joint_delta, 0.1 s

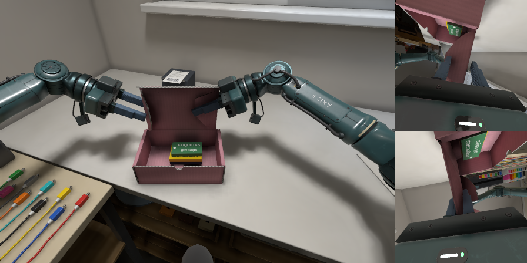R joints 69 31 -61 80 -60 61 -57, 538 1 142, -1 91 -42, -100 -1 0, 10. L joints 74 50 -70 82 138 -67 110, 528 140 147, 0 -90 -43, 100 1 -1, 46. Torso joints 244. Base. Head 0 40. Camera 114 0 421, 77 0 -64, 0 -100 0

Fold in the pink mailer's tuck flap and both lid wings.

R500499499501499499501491 L499460495485482526509460 B500500500
